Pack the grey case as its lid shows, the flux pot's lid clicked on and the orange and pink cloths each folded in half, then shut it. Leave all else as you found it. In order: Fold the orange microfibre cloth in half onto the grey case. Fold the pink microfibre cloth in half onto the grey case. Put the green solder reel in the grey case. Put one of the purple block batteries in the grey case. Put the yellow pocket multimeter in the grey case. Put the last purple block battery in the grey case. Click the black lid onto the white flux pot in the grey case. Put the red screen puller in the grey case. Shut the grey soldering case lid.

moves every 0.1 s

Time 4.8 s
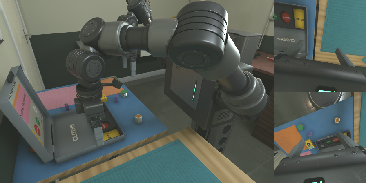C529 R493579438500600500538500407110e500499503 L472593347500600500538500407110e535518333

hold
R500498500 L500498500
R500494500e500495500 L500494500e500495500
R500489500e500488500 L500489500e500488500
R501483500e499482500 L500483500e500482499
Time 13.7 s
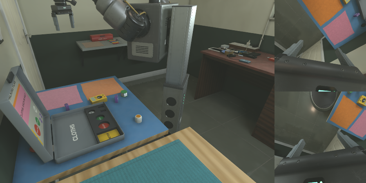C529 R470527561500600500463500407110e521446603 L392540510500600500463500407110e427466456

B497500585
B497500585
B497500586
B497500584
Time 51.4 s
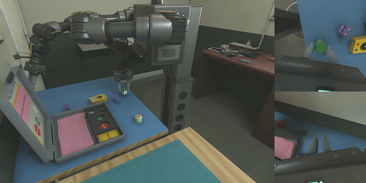C529 R365601433474587457415500552016e419530512 L482624473500600501403500477041e447528430

L490456479
L483471462
L476489449e506484433
L474498443
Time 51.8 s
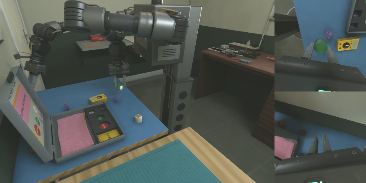C529 R365601434474587457415500552016e419530512 L476612460500600501403500477041e448516413

L474500443
L475500443
L474500444
L473500443
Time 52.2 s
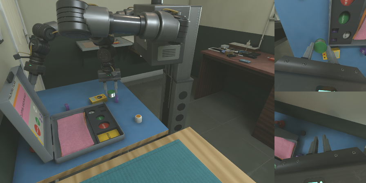C529 R365601433474587457415500552016e419530512 L467612438500600501403501477041e457515385

L474500443
L474501443e534497449
L479504454
L486509471
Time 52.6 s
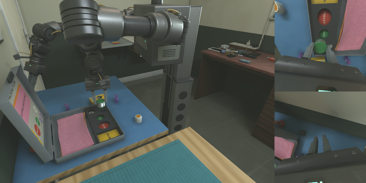C529 R365601433474587457415500552016e419530512 L458613419501600501403501477041e470515365

L495510489
hold
hold
hold
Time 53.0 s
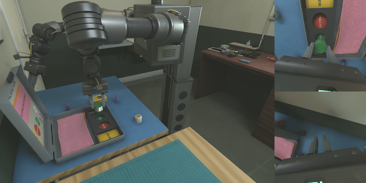C529 R365601433474587457415500552016e419530512 L456616414500600501403500477041e471517363

L500499500
hold
hold
hold
hold
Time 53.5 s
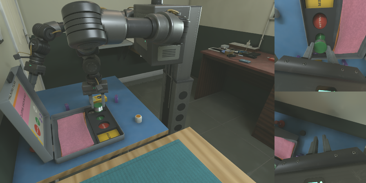C529 R365601433474587457415500552016e419530512 L456615414500600501403500477041e471517363

L500499501
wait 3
L501506500
L501514498
L502522497
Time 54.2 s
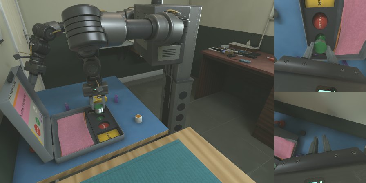C529 R365601433474587457415500552016e419530512 L456619414500600501403500477041e470519363

L502525496
L502523497
L501519499
L500513500
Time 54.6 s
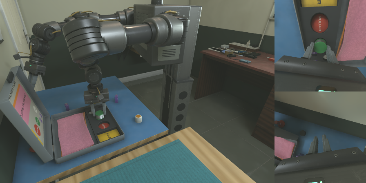C529 R365601433474587457415500552016e419530512 L457626413500600500403500477041e470526362

L500510501
L500505501
hold
hold
L500501501500500500510
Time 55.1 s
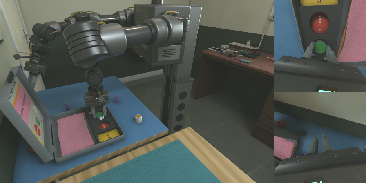C529 R365601433474587457415500552016e419530512 L457629413500600500403500477041e470528362

hold
hold
hold
hold
hold
